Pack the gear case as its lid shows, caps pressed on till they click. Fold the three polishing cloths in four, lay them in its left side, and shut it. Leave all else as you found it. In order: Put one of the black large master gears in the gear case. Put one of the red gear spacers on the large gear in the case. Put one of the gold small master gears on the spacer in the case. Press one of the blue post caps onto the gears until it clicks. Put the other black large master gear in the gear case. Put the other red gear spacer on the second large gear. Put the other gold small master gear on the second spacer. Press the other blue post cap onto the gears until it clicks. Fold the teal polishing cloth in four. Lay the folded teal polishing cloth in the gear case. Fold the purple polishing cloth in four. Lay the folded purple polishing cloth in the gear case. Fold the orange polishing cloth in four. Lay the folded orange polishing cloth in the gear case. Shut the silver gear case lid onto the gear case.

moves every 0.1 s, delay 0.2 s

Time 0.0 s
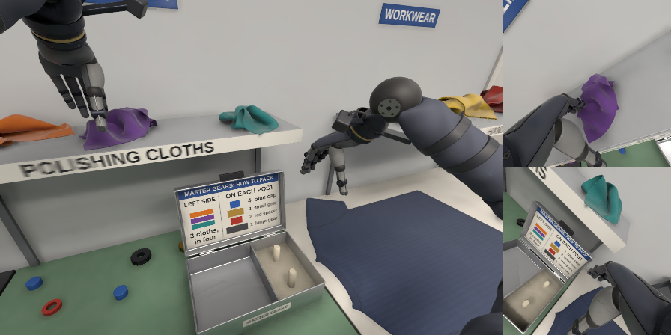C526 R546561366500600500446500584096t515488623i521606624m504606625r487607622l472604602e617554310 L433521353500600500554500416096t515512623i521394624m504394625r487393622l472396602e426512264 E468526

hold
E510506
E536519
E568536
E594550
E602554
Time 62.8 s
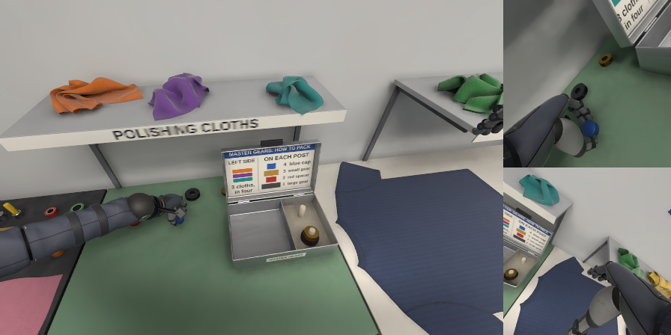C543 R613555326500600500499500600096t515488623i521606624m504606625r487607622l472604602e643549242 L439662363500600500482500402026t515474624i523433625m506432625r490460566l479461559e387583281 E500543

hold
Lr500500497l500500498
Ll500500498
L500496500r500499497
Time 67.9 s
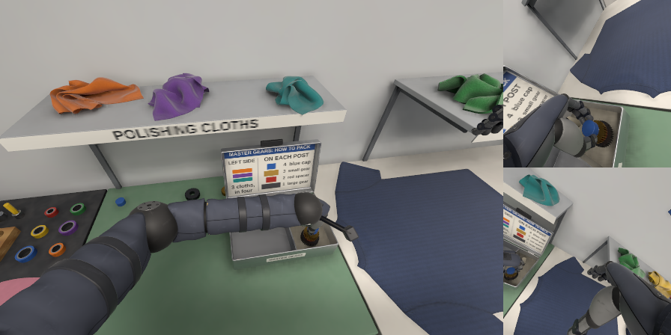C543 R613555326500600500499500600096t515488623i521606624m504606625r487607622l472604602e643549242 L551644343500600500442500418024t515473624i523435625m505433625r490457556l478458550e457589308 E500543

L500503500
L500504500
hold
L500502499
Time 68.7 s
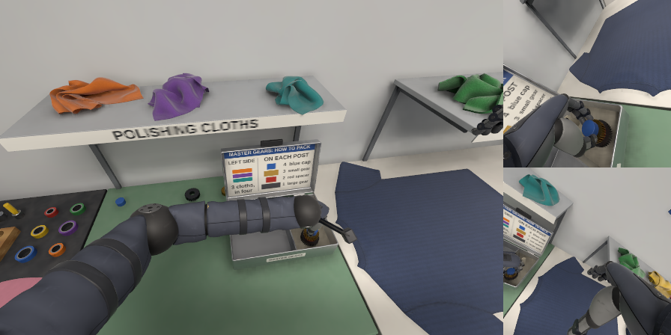C543 R613555326500600500499500600096t515488623i521606624m504606625r487607622l472604602e643549242 L551646343500600500442500418024t515473624i523435625m505433625r490457556l478458550e457590308 E500543

L500503499
L499503499
L499503499
L500505499
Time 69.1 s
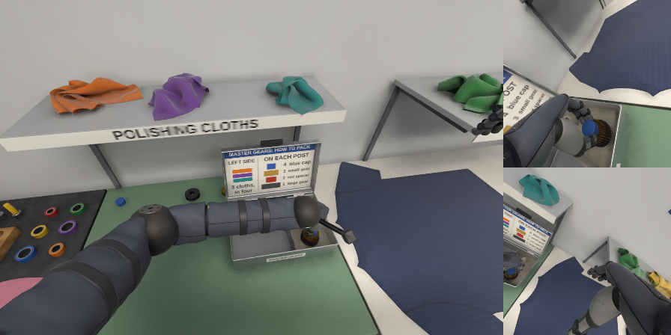C543 R613555326500600500499500600096t515488623i521606624m504606625r487607622l472604602e643549242 L551647343500600500442500418024t514472624i523435625m505433625r490457556l478458550e457590307 E500543

L500506499e500499500
hold
hold
hold
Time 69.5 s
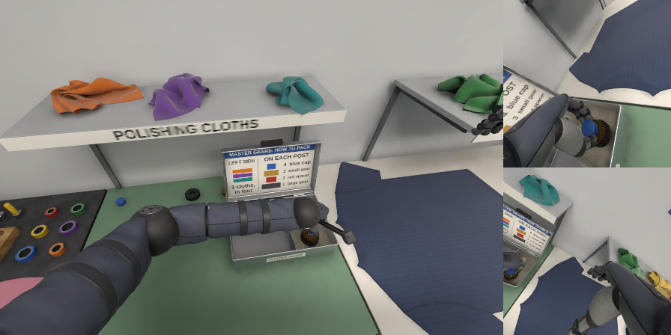C543 R613555326500600500499500600096t515488623i521606624m504606625r487607622l472604602e644550242 L551647344500600501442501418023t514472624i523435625m505433625r490457556l478458550e457590308 E500543

L499506499t506463483i497521492m500519491
L499507499t506460481i497522491m500521490
L499508499
L499509499t506460481
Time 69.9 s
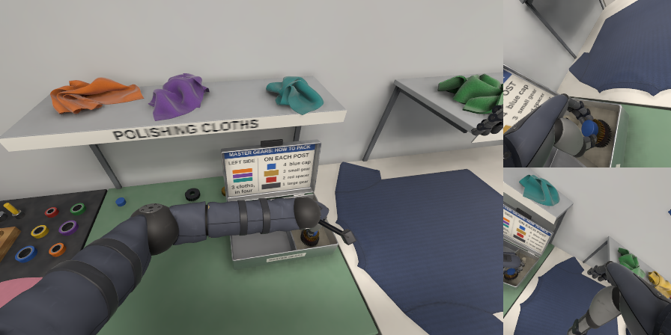C543 R613555326500600500499500600096t515488623i521606624m504606625r487607622l472604602e644550242 L551647344500600501442501418023t514472624i523435625m505433625r490457556l478458550e457590308 E500543

L499510499
L499511499i498522491
hold
Lt506459480i498521492m501520491
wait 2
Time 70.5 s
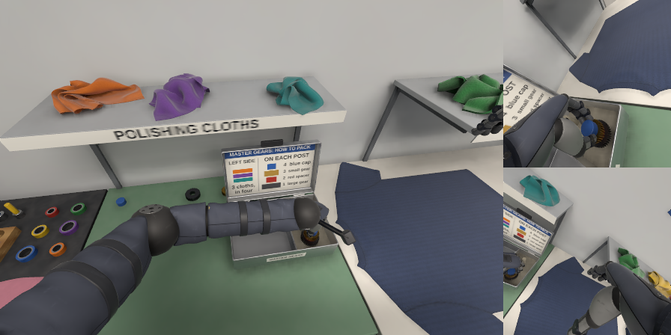C543 R613555327500600500499500600096t515488623i521606624m504606625r487607622l472604602e644550243 L551648344501600501442501418022t514472624i523436625m505434624r490457556l478458550e458590308 E500543

L500508499
L500506499
L500504499
L500502499
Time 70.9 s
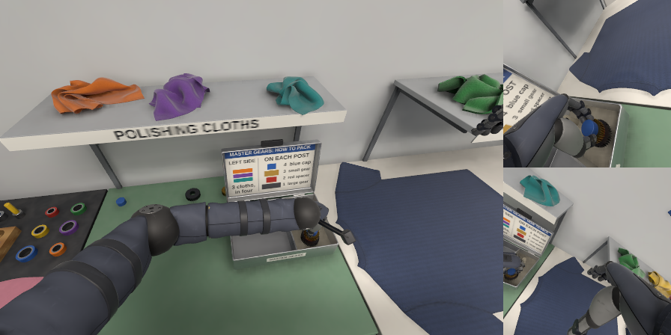C543 R613555327500600500499500600096t515488623i521606624m504606625r487607622l472604602e644550242 L551647344500600501442501418023t514472624i525436625m507433625r490457556l478458550e458590308 E500543

L500500499
L500498499
L500496499
L500494499
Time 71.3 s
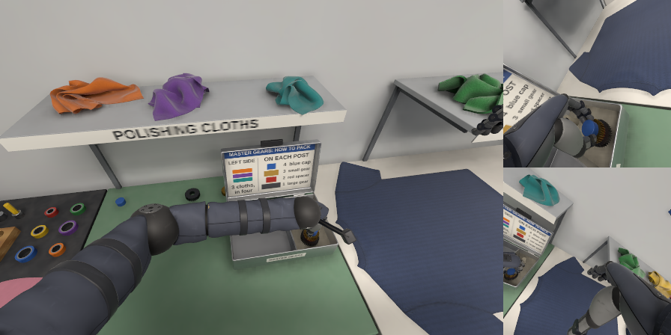C543 R613555326500600500499500600096t515488623i521606624m504606625r487607622l472604602e643550242 L551647344500600500442500418023t514472624i525436625m507433625r490457556l478458550e457590308 E500543

hold
hold
hold
hold
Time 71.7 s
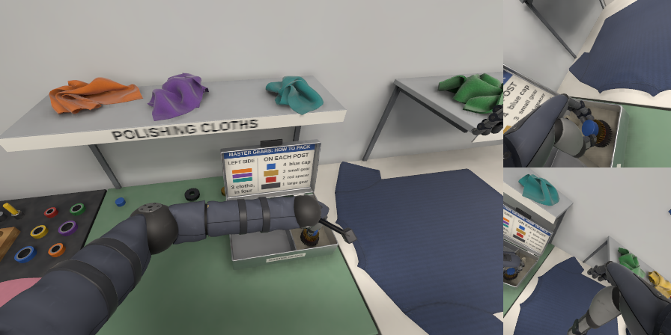C543 R613555326500600500499500600096t515488623i521606624m504606625r487607622l472604602e643549242 L551646343500600500442500418023t513472624i525436625m507433625r490457556l478458550e457590308 E500543

L500497499t508462482i496519493m498520491
L500495499t507467486i496516494m498517493
L500493499t506470489i497514495m498516494
L499493500t505473490i497513495m499514494
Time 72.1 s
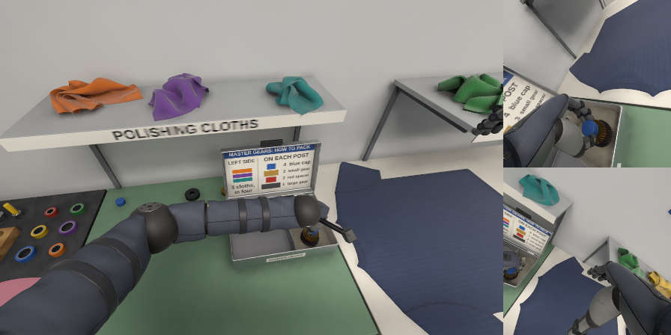C543 R613555326500600500499500600096t515488623i521606624m504606625r487607622l472604602e643550242 L551646343500600500442500418023t513472624i525436625m507433625r490457556l478458550e457589308 E500543

L499494501t504475491i498513496m500513495
L500496501t503476492i498512496m500512495
L500498500t502477493
Lt502478493i498512497m500511496
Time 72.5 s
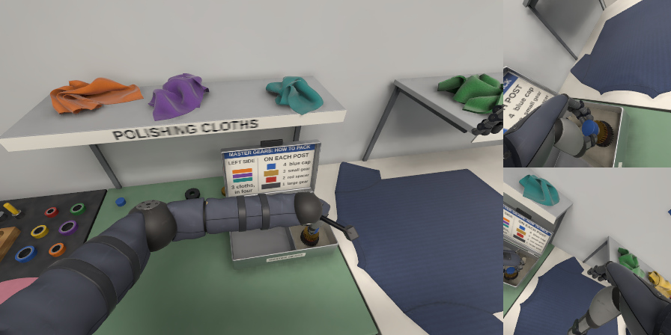C543 R613555326500600500499500600096t515488623i521606624m504606625r487607622l472604602e643550242 L551643343500600500442500418023t515472624i524435625m506433625r490457556l478458550e456588309 E500543

Li498511497
Lt502478493m500510496
hold
hold
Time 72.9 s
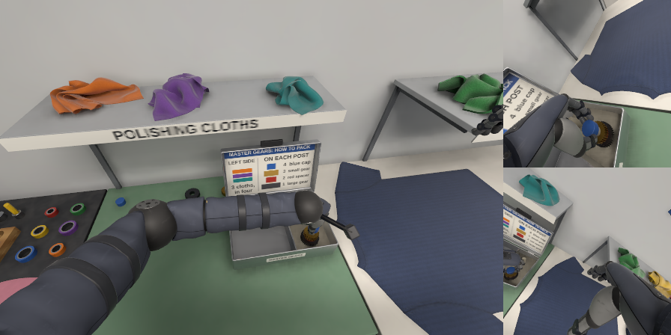C543 R613555326500600500499500600096t515488623i521606624m504606625r487607622l472604602e643550242 L551642343500600500442500418024t515473624i524435625m506433625r490457556l478458550e457588309 E500543

L499501500
L499503500t501479494i498510497
L500504500
L500504500
L500504500
